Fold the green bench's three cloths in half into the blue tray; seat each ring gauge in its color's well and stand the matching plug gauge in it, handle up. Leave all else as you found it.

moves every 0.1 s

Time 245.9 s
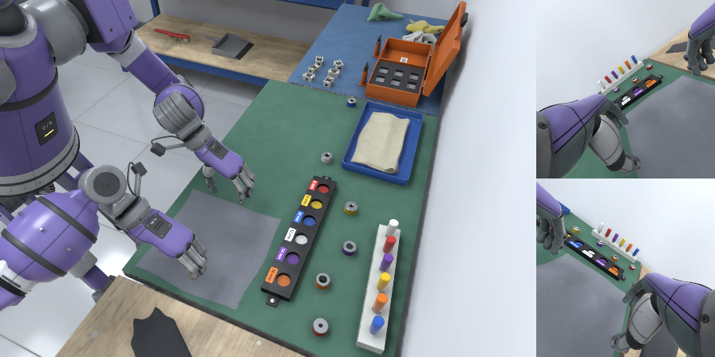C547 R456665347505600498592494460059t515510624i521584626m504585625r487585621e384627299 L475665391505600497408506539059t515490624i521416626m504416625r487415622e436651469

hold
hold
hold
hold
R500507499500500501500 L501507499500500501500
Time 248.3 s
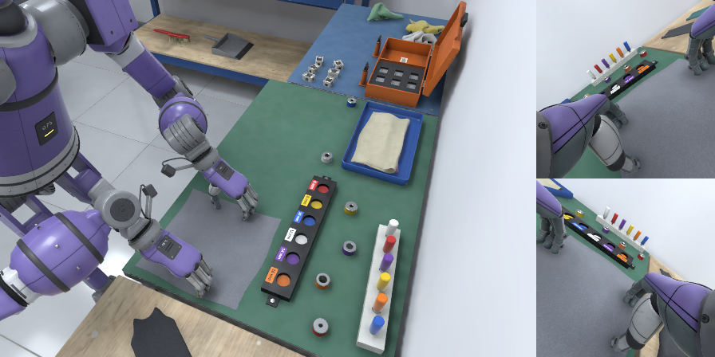C547 R457680346501600500592499461059t515510624i521584625m504584625r487585621e381631301 L476680391501600499408501539059t515490624i521416626m504416625r487416622e432652471

Rt501510500i500496500m500497500 Lt501490500i500505500m500503500r500506500
Rt501513499i500495500 Lt501488499i500507499
Ri500495500m500496500 Lt501488499m500504500r500502500
Rt501512499i500496500m500495500r500498500 Lt501489499i500506500m500505500r500503500
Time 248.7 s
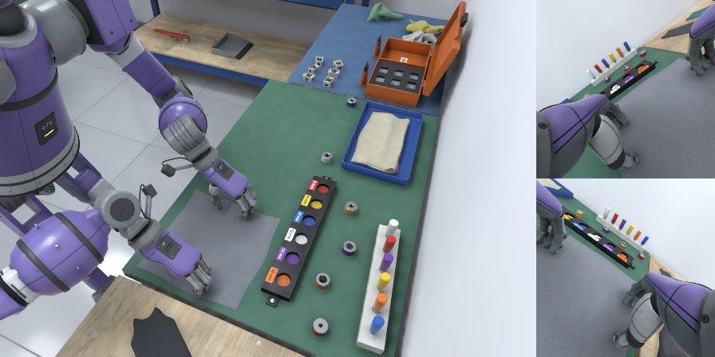C547 R457680346501600500592499461048t515518624i521578625m504583625r487579621e381631301 L476680391501600500408501539047t515482624i521422625m504417625r487421622e432652471

Rt500506500i500497500m500494500r500496500 Lt500495500r500504500
Rt500502500r500495500 Lt500498500m500505500r500505500
Lt500501500i500501500r500503500
Rt500497500i500501500m500498500r500501500 Lt500504500i500499500m500502500r500499500
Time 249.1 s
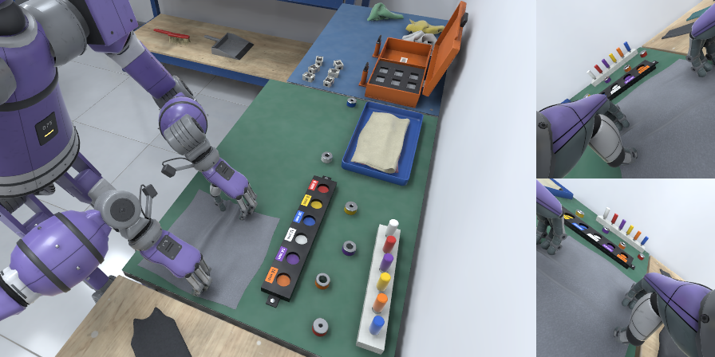C547 R457680346501600500592499461041t516522624i521576625m504580625r487574622e381631301 L476680391501600499408501539040t516478624i521424625m504421625r487426622e432652471

Rt499494501i500503500m500499500r500505500 Lt499507501i500498500m500500501r500495500
Rt499493501 Lt499507501i500497500r500494500
Rt499492501 Lt500507501i500497500
Rt499491500i500501500r500502500 Lt500506500
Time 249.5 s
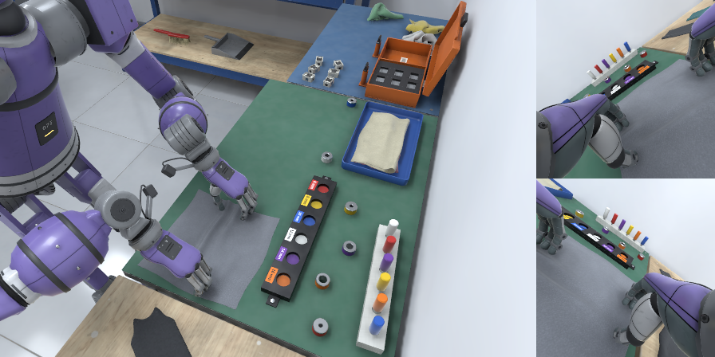C547 R457680346501600500592499461044t515520624i521578625m504579625r487579622e381631301 L476680391501600499408501539046t515482624i521421625m504421625r487421622e432652471

Rt499491500 Lt500506500m500499500
Rt499491500 Lt500506500
Rt500495501i500499500m500498500r500498500 Lt500501500i500501500m501500500r500502500
Rt500502500i500498500m500499500r500495500 Lt500494500i500503500m500502500r500506500
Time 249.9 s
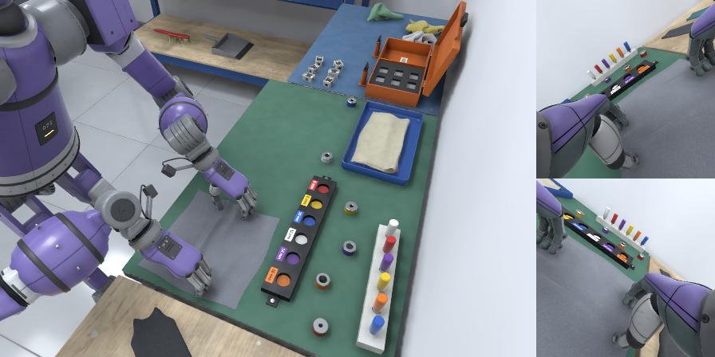C547 R457680346501600500592499461049t515514624i521579625m504579625r487580622e381631301 L476680391501600499408501539049t515485624i521421625m504421625r487421622e432652471

Rt501509500i500496500m500498500r500494500 Lt501489499i500505500m500503500
Rt501513499i500494500m500497500 Lt501488499i500506500m500504500
Rm500496499 Lt501489498i500505499m500505499r500502500
Rt501512498i500496499m500495499r500498500 Lt500494499i500505499m500506499r500503500
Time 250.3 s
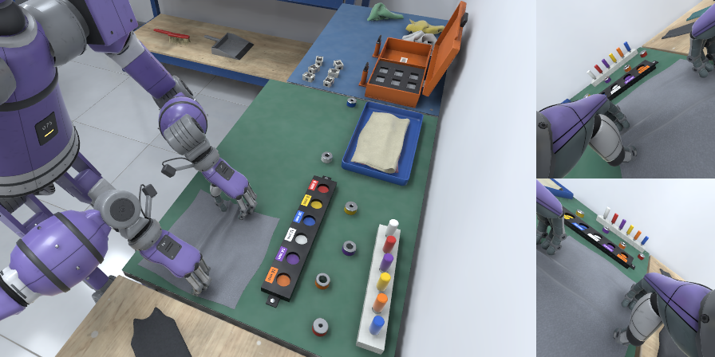C547 R457680346501600500592499461038t515522624i521573625m504578625r487574622e381631301 L476680391501600499408501539035t516474623i521426625m504422625r487426622e432652471

Rt501509498i500496499m500494499r500496500 Lm500506500r500504500
hold
Rt500503500m500497500r500497500 Lt499501500i500501500r500503500
Rt500499501i500500501r500497500 Lt499502501m500504500
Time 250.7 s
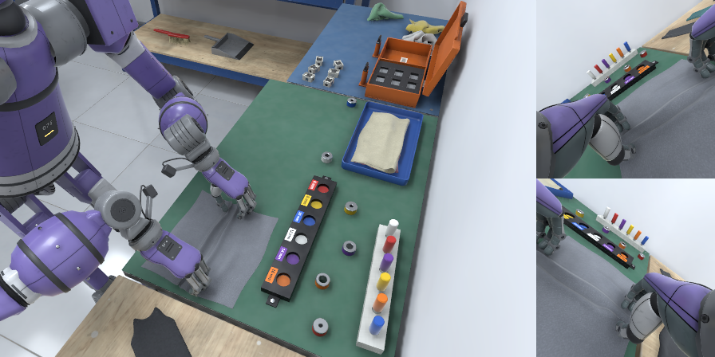C547 R457680346501600500592499461027t516530622i521569624m504574624r487570622e381631301 L476680391501600499408501539029t516471623i521430624m504425625r487430622e432652471

Lr500502500
Rt499498501m500497501r500498500 Lt500499500i500501500
Rt499500500i500499500m500497500r500498500 Lt500497499i500502500m500505499
R499502500t500503500i500497500m500496500 Lt501494499i500504500m500506499r500501500
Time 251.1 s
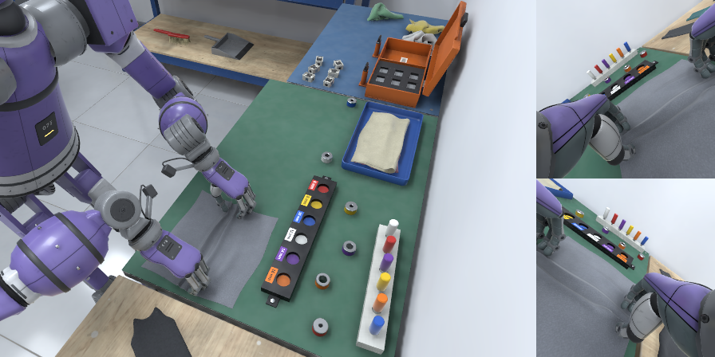C547 R457680346501600500592499461027t516529623i521569625m504573625r487567622e381631301 L476680391501600499408501539028t515471623i521431624m504426625r487432622e432652471

Rt500504499m500495499r500498500 Lt500494499
Rt500506499i500496499 Li500503500m500505500r500501500
Rt500506499i500496499m500494499r500498500 Lt500496500i500503500m500505500r500502500
Rt500505499i500495499 Lt500497500r500502500
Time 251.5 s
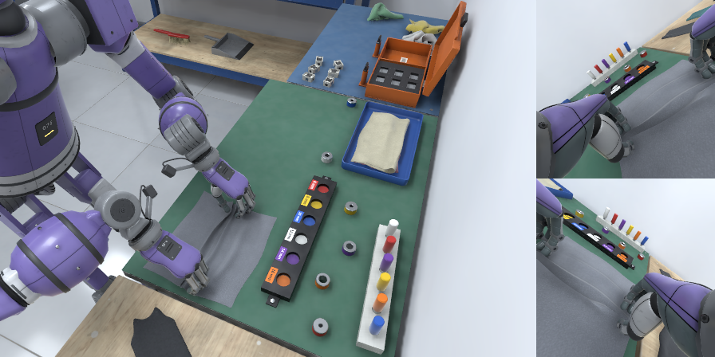C547 R457680346501600500592499461018t516534622i521567625m504568624r487565622e381631301 L477680391501600499408501539019t516466622i521434625m504429625r487434622e432652471

Rm500497500r500498500 Lt500497499i500503499m500506499r500503500
Rt500503499i499495499m500498500r500498500 Lt500497499i500503499m500506499r500503500
Ri499495499m500498500
Rt500502500m500498500r500498500
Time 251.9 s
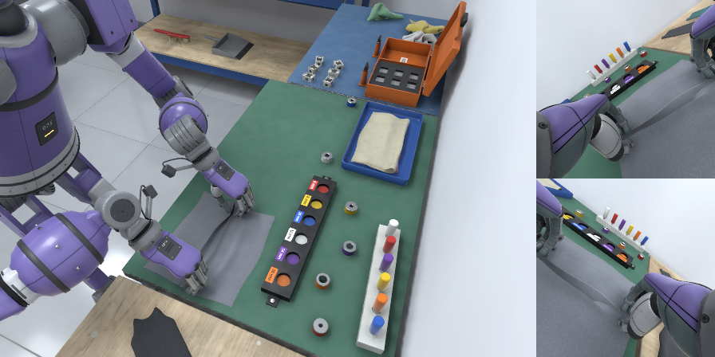C547 R457680346501600500592499461011t516538621i521562624m504566624r487563621e381631301 L476680391501600499408501539012t516462622i521438624m504433624r487437622e432652471

Lt500498500m500504500r500501500
Rt500502500i500498500m500497500 Li500501500
Rr500499500 Lr500501500
Ri500498500r500499500 Lt500499500i500502500m501504499r500502500
Rt500502500m500496500r500498500 Lt500498500
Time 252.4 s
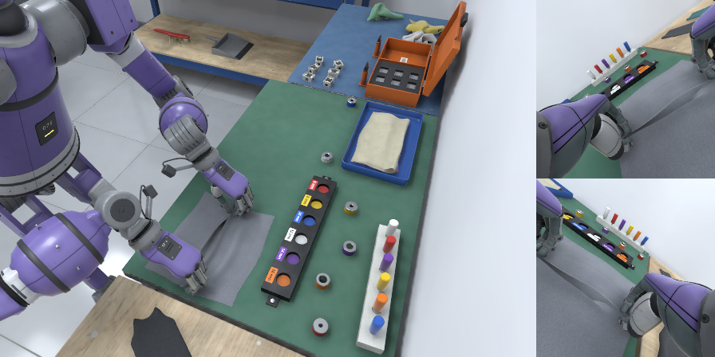C547 R457680346501600499592499461007t516540622i520559624m504565625r487561621e381631301 L476680391501600499408501539008t516461622i521440624m504435624r487439622e432652471

Ri500498500
Li500501500m500503500r500501500
Rt500502500i500498500m500495499r500498500 Lt500499500i500501500m500503500r500501500
Lm500504500
Rt500502499i500498499r500498500 Lt500498500i500502500r500501500
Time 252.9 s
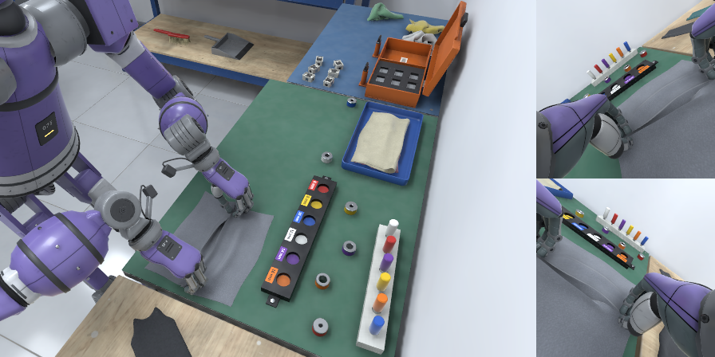C547 R457680346501600500592499461003t516542622i520558624m504562624r487558622e381631301 L476680391501600499408501539005t516459622i521441624m504436625r487441622e432652471

Rt500503499i500497499m500496499 Lr500501500
Rr500499500 Lm500504499r500502500
Lt500498499i500502500
Rr500499500 Lm500504500r500502500
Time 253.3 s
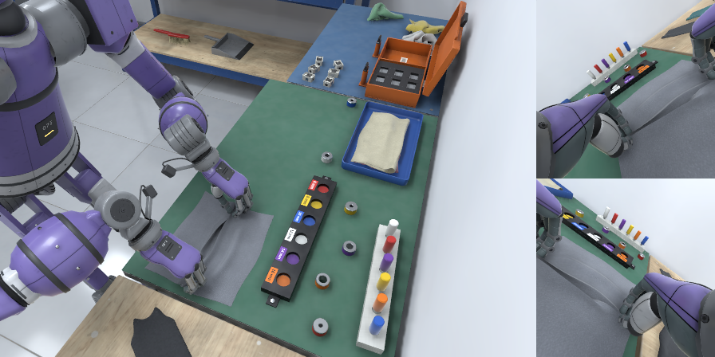C547 R457680346501600500592499461001t516542622i520558624m504559624r487557622e381631301 L476680391501600500408501539002t516458622i521442624m504439624r487443622e432652471

Lt500498499m500503500
hold
Rm500499500 Lt500498499i500502499r500501500
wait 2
R500499500 L499499500500500500500t500498500
R500496501 L499496500
R500493501m500499500e503496497 L500493500
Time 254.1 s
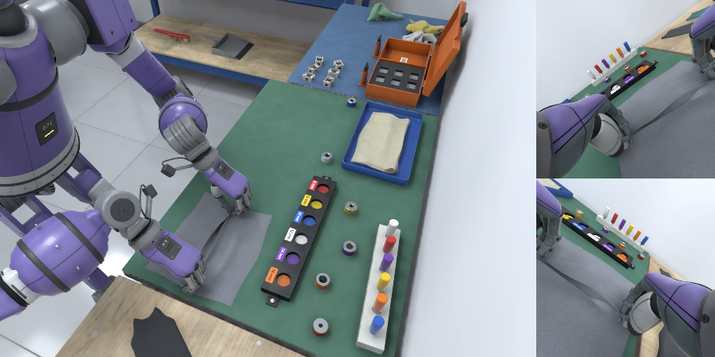C547 R457679346501600500592499461000t516543622i520557624m504559624r487556622e381631301 L476679391501600499408501539000t516457621i521443624m504441624r487444622e432652471

R500492500500500499500t500503499r500499500 L501492500500500499500i499503500m500501500
R500493499i500497500m500499500 L501493500t500498500
R501493500 L500493499t500497499r500501500
R501493501499500499500 L500493499i500503499m500502500r500502500
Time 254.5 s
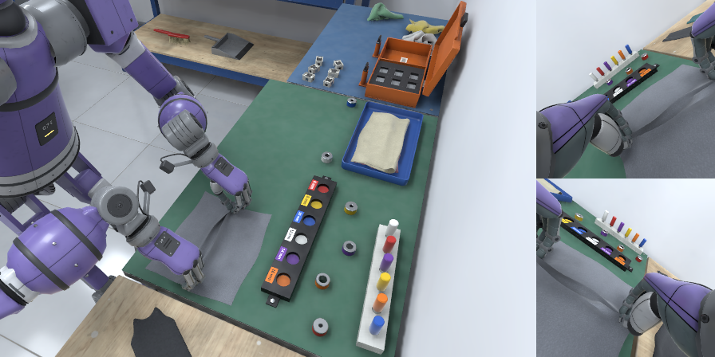C547 R457676346502600500592498461000t516543622i521556624m504558624r487555622e382630300 L476676391502600499408502539000t516457622i520443625m504442624r487444622e433652470

R501493500t500503499i500497499m500499500r500499500 L500493500t500496499i500504499
R500493500 L500493500499500499500
R500493500i500497499 L500493499m500501500
R501493500m500499500 L500494499t500495499i500505499m500501500r500501500
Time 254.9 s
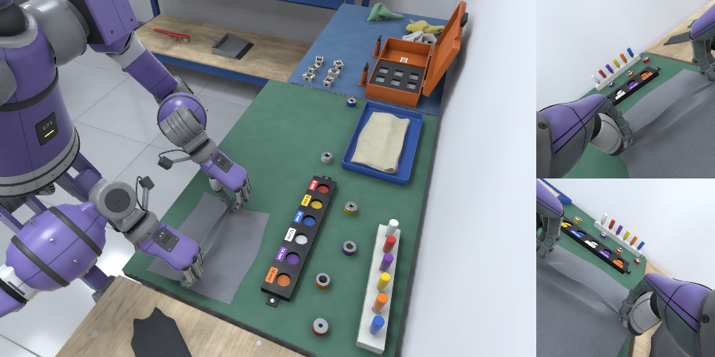C547 R457673346503600499592497461000t516543622i521556624m504557624r487554622e383629300 L476673391503600499408503539000t516457622i521443625m504444624r487446622e434652469

R501494500500500499500 L500494500
R500496500t500504499 L500496500t500495498m500502499r500502500
Ri500496499 Lt500494498i500506498
Rr500499500
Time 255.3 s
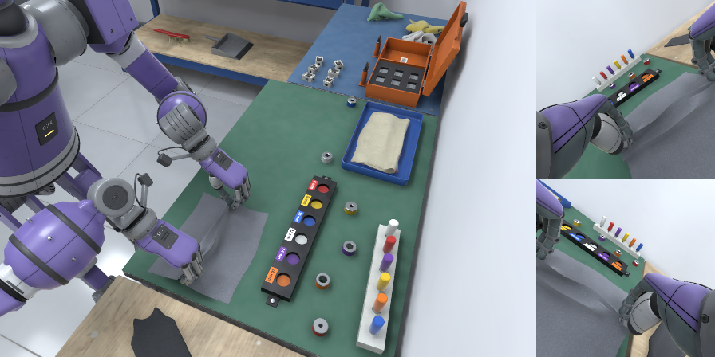C547 R457671346503600499592496461000t516544622i521556625m504557624r487554622e383629299 L477671390503600499408503539000t516457623i521443625m504445624r487448622e434652469

Rm500499500
hold
Rt501503499r500499500
Ri500497499
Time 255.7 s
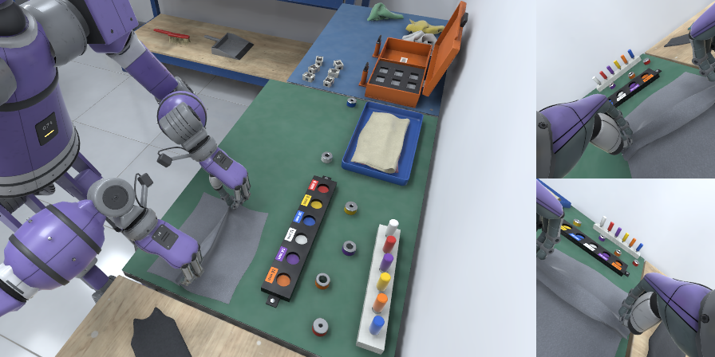C547 R457671346503600499592496461000t515545621i521555624m504556624r487553622e383629299 L477671390503600499408503539000t516456623i521443625m504445624r487448622e434652469

hold
Rm500499500
hold
Rt500496503i500498501m500497501r500498500
Rm500497501
Rt500498502i500496500m500496500
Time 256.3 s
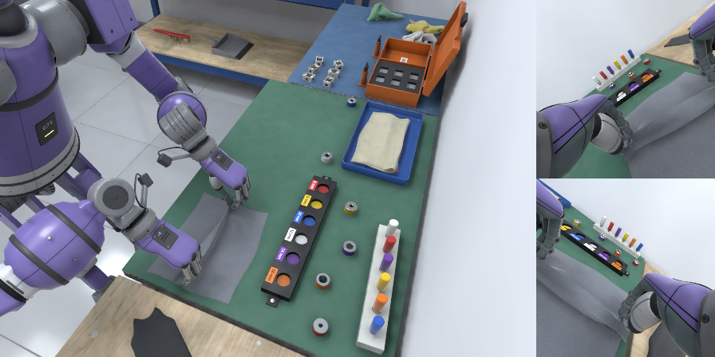C547 R457672346503600499592496461000t515542624i521554626m504553625r487551622e383629299 L477671390503600499408503539000t516456623i521443625m504445624r487448622e434652469

R501499500i500498499m500499500 L500499500500500499500
R501498500t501506498i499496498m500499499 L501498500
Rt501510496i499494498m500498499
Rt501511496i499493498
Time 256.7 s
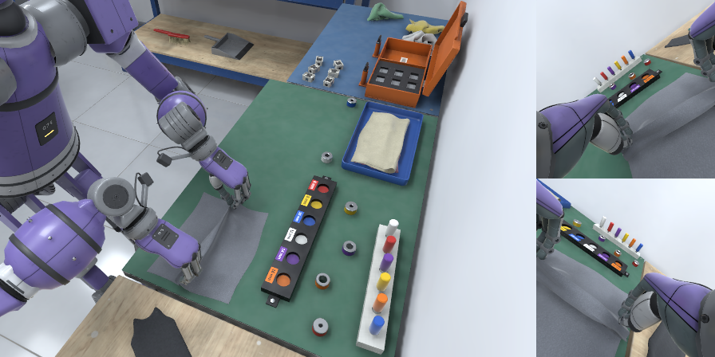C547 R457671346503600499592496461000t515544623i521553625m504551624r487551622e383629299 L477671390504600499408504539000t516456623i521443625m504445624r487448622e434652469

Rt501502499i500497499m500499500
Ri500497499
Rt501501500i500498499m500501500r500501500
Rt501500500i500499500r500502500
Rt500493501i500506500m500507501r500508500
Rt500492501i500507501m500507501r500506500 L499501500500500501500
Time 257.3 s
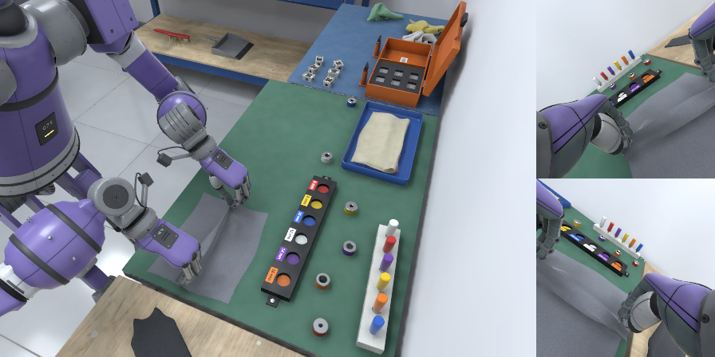C547 R457671346503600499592496461000t515541624i521553625m504553625r487554621e383629299 L477671390504600499408504539000t516456623i521443625m504445624r487448622e434652469

R499500500500500501500i500506500m500506500r500506500 L499501501
Rt500495500i500506500m500505500r500505500
R500499501t500496500m500504500r500505500
R500499501t500495500i500505500m500505500r500506500 L499500500
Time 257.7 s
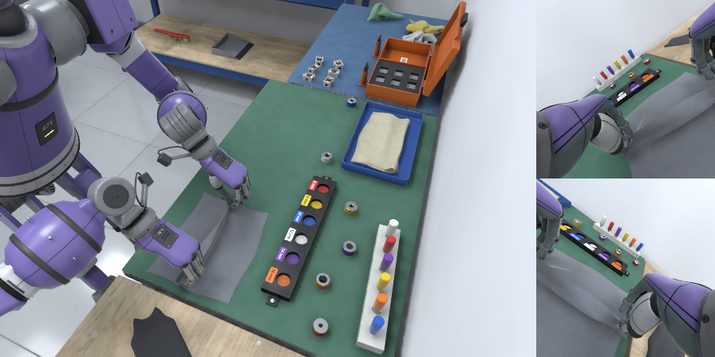C547 R457671346502600499592497461014t515533625i521562625m504561625r487561621e383629299 L477671391503600499408503539000t516456623i521443625m504445624r487448622e434652469

Rm500504500 L499501500501500501500
Rt500495500i500504500m500505500r500504500
Ri500504500m500504500r500503500
R499500500501500501500t500495500i500505500m500505500r500505500 L500500501
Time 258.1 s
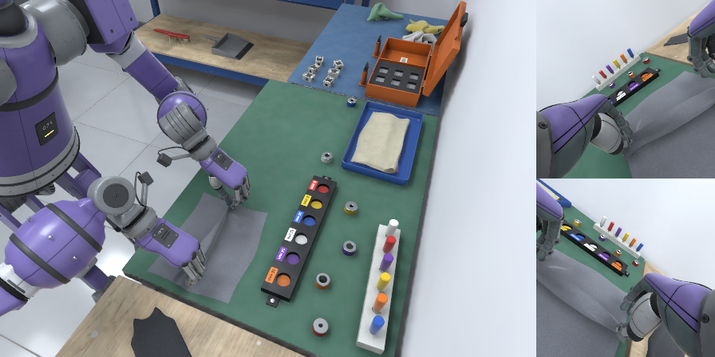C547 R457671347503600499592497461023t515528625i521566625m504566625r487566621e383629299 L476671391502600499408502539000t516456623i521443625m504445624r487448622e434652469

hold
Rt500492500i500508500m500508500r500508500
R500502500t501489500i500510500m500510500r500510500
R500506500
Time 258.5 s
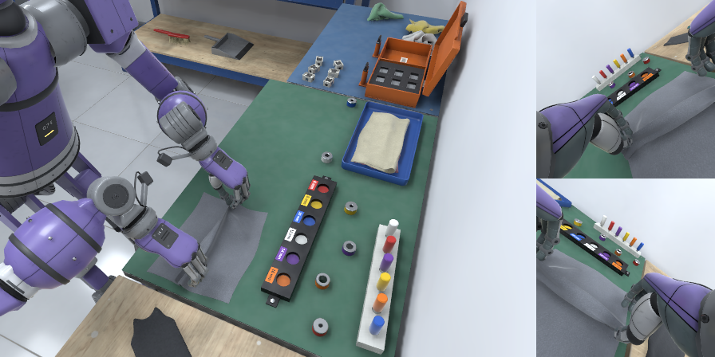C547 R457671347502600500592498461041t515519625i521575626m504575625r487576622e383629299 L476671391502600499408502539000t516456623i521443625m504445624r487448622e434652469

R500509500t500495500
R500509500
R500509500
R500509501
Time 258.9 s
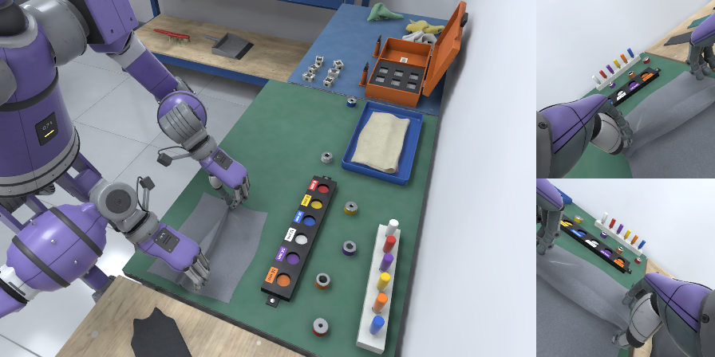C547 R457675347502600500592498461050t515514625i521579625m504579625r487580621e382630300 L476671391502600499408502539000t516456623i521443625m504445624r487448622e434652469

R500509500
R500509500
R499507500
hold
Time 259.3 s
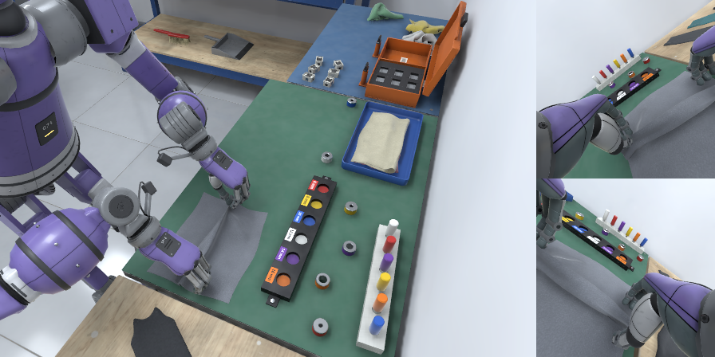C547 R457678347502600500592498461050t515514625i521579625m504579625r487580621e381631301 L476671391502600499408502539000t516456623i521443625m504445624r487448622e434652469

hold
Rt500502500i500499500
Rt500505500i500498500m500499500r500498500
Rt501509499i500496500m500498500r500496500
Rt500501500i500499500m500499500
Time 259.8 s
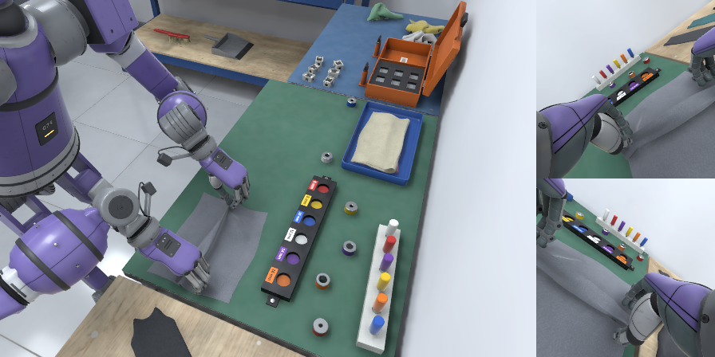C547 R457678347502600500592498461044t515519625i521577625m504578625r487578621e381631301 L476671391502600499408502539000t516456623i521443625m504445624r487448622e434652469

Rt500504500i500497500m500498500r500495500
Rt500501500i500497500m500497500r500498500
Ri500496500m500495500r500498500
Rt500503500m500499500
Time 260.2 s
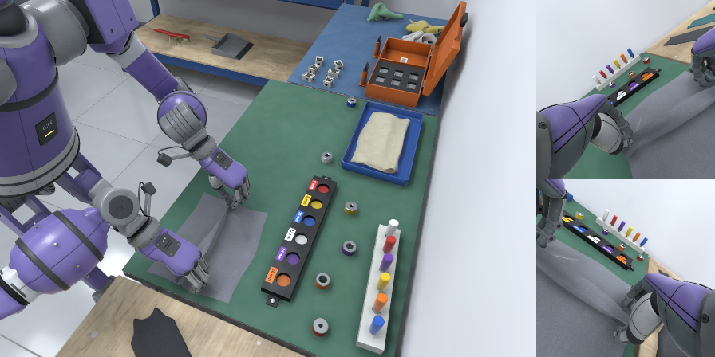C547 R457678347502600500592498461037t515522624i521573625m504574625r487574621e381631301 L476671391502600499408502539000t516456623i521443625m504445624r487448622e434652469

Rt500508498i500496499m500498499r500497500
Rt500499500i500499500m500499500
Rt500502500i500497500m500498500
Rt500497501i500499501
Rt500501500i500499500r500497500
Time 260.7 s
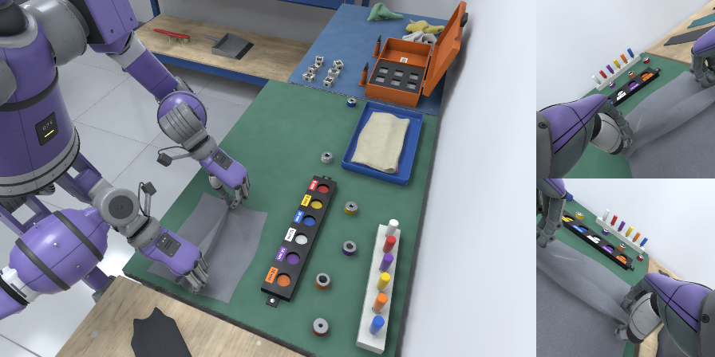C547 R457678347502600500592498461032t515524624i521570626m504572625r487571621e381631301 L476671391502600499408502539000t516456623i521443625m504445624r487448622e434652469

Rt500506499i500497499m500498500
Rt500501500i500498499m500496500
Rt500502500i500497500m500499500
Rt500498501i500500501m500499501
Rt500499500i500502500m500500501r500496500
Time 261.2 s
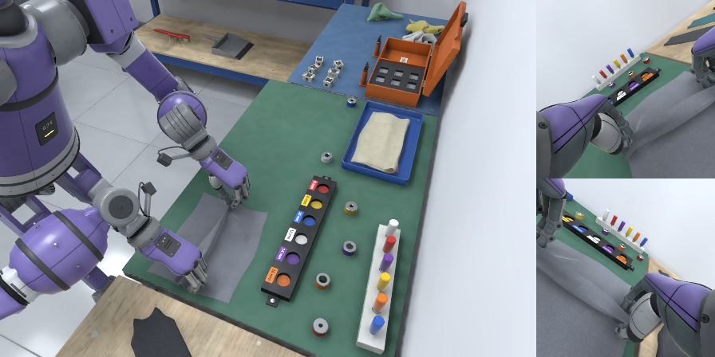C547 R457678347502600500592498461027t515527624i521567625m504570625r487568621e381631301 L476671391502600499408502539000t516456623i521443625m504445624r487448622e434652469

Rt500504499i500499499m500498499r500495500
Rt500502500i500498500m500497499r500499500
Ri500499500m500499500
Rt500504499i500498500m500498500r500499500
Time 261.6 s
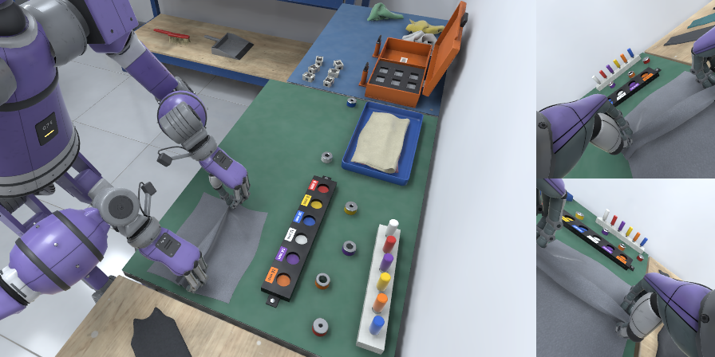C547 R457678347502600500592498461023t515528624i521566625m504568625r487566621e381631301 L476671391502600499408502539000t516456623i521443625m504445624r487448622e434652469

Rt501510498i500495499m500497500r500496500
Ri500495499m500496499
Rt500507498i500496499
Rt500504499i500497500m500497500r500498500
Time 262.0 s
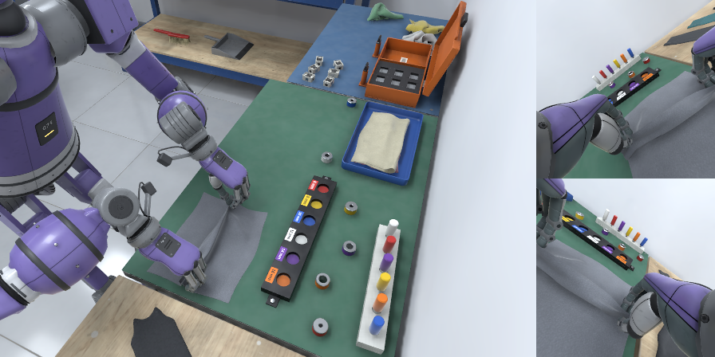C547 R457678347502600500592498461010t516538622i521561624m504564624r487562621e381631301 L476671391502600499408502539000t516456623i521443625m504445624r487448622e434652469

Rm500498500r500498500
Rt500502500i500498500m500498500
Rt500502500i499497500m500498500r500498500
Rt500503500m500498500r500498500
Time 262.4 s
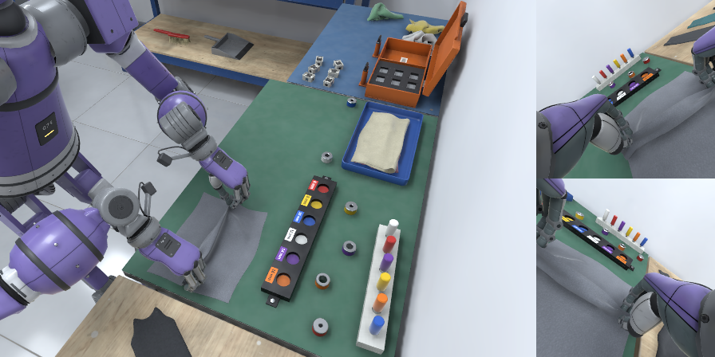C547 R457678347502600500592498461004t516541622i521558624m504561625r487559621e381631301 L476671391502600499408502539000t516456623i521443625m504445624r487448622e434652469

Ri500497499m500498499r500497500
Rt500503499i500497499m500497499r500497500
hold
hold
hold
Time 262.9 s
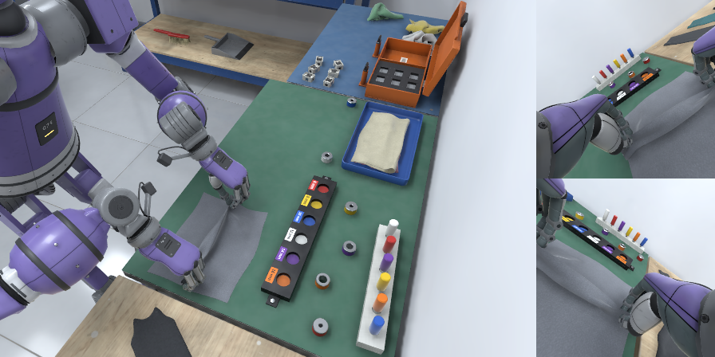C547 R457678347502600500592498461001t516542622i521557624m504558624r487556621e381631301 L476671391502600499408502539000t516456623i521443625m504445624r487448622e434652469

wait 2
L499500500t500498499i499504498m500500501r500498500
Lt499505501i500499500m500497501r500494500
L499501500t499511501i500495500m500493501r500491500
Lt499512502r500492500
Lt500507501
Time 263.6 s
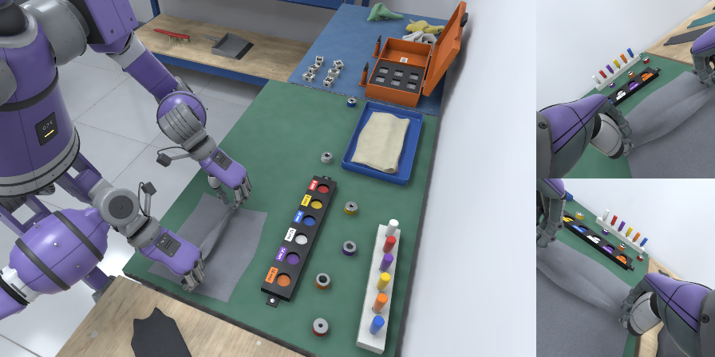C547 R457678347502600500592498461001t516542622i521557624m504558624r487556621e381631301 L476672391502600499408502539011t515466624i521440625m504439625r487440621e434652469

hold
hold
Lt500503500i500497500m500497500r500497500
Lt500504500i500496500r500496500
Lm500497500
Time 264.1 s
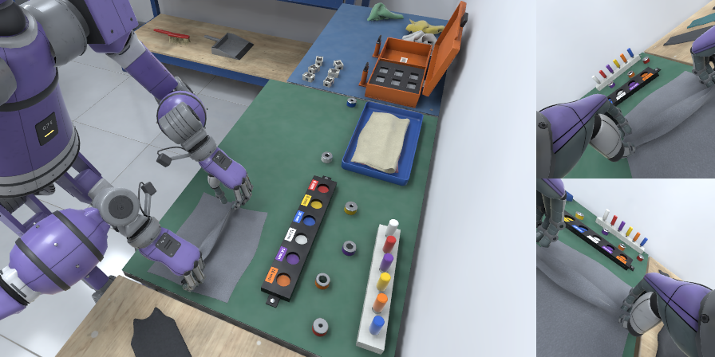C547 R457678347502600500592498461001t516542622i521557624m504558624r487556621e381631301 L476672391502600499408502539019t515470624i521436625m504436625r487436621e434652469

hold
Lt500503500i500497500m500497500r500497500
L499500501t500504500i500496500m500496500r500496500
Li500497500
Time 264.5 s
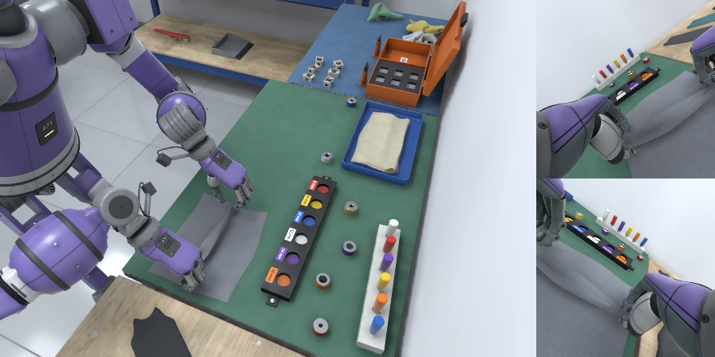C547 R457678347502600500592498461001t516542622i521557624m504558624r487556621e381631301 L476672391502600499408502539027t515474624i521432625m504432625r487431621e434652469

hold
Lt500503500i500497500m500497500r500497500
L500501500t500504500i500496500m500496500r500496500
Li500497500r500497500
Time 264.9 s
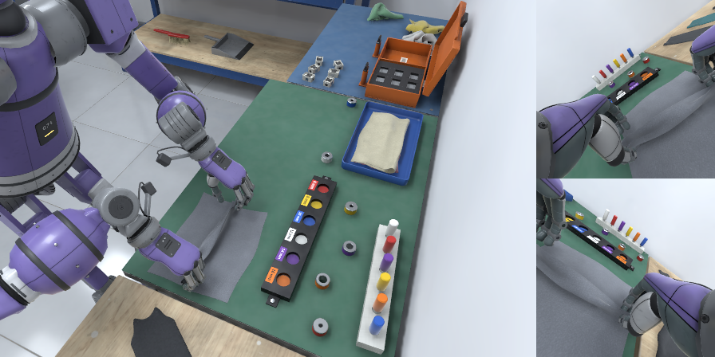C547 R457678347502600500592498461001t516542622i521557624m504558624r487556621e381631301 L476672391502600499408502539035t515478624i521428625m504428625r487427622e434652469

hold
Lt500503500i500497500m500498500r500498500
L499500500t500504500i500496500m500496500r500496500
Lm500497500r500497500
hold
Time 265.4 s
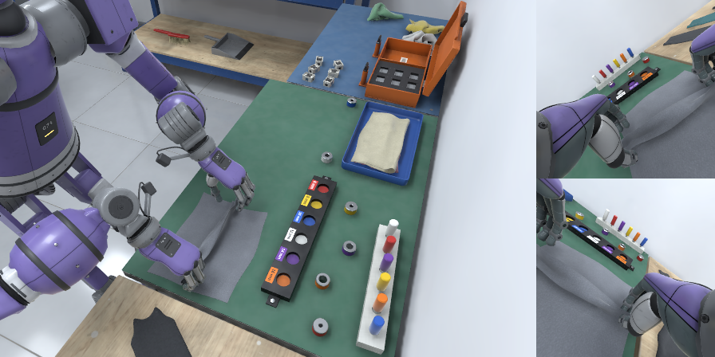C547 R457678347502600500592498461001t516542622i521557624m504558624r487556621e381631301 L475672391502600499408502539043t514482624i521424625m504424625r487424622e434652469

L500501500
L500504500
L500508500
L500510500
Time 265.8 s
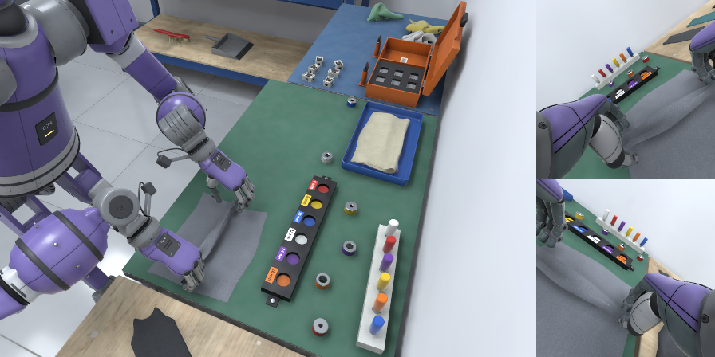C547 R457678347502600500592498461001t516542622i521557624m504558624r487556621e381631301 L475673391502600500408502539044t514482624i521424625m504424625r487424622e433652470

L500510500
L500509500
L500508500
hold
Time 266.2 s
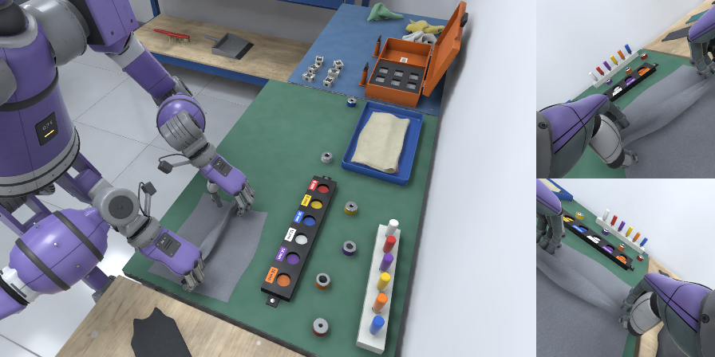C547 R457678347502600500592498461001t516542622i521557624m504558624r487556621e381631301 L475677391502600500408502539044t514482624i521424625m504424625r487424622e431653471

L500502500
Lt501498500r500501500
Lt501497500i500501500r500502500
Lt501493499i500503500m500502500r500504500
Lt500497500i500504500m500504500
